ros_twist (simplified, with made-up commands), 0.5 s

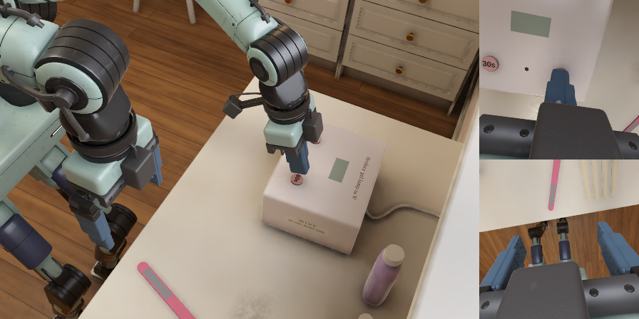R 410 -130 288, 0 0 -100, 0 -100 0, 94. L 541 135 138, 24 2 -97, 6 -100 0, 0. Camera 688 -370 817, -28 55 -79, 89 46 0

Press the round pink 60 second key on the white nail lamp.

right_twist: {linear: {x: 0.000, y: 0.000, z: 0.000}, angular: {x: 0.00, y: 0.00, z: 0.00}}
right_gripper: {position: 0.094}
left_twist: {linear: {x: 0.010, y: -0.002, z: -0.003}, angular: {x: 0.00, y: 0.03, z: 0.00}}
left_gripper: {position: 0.000}
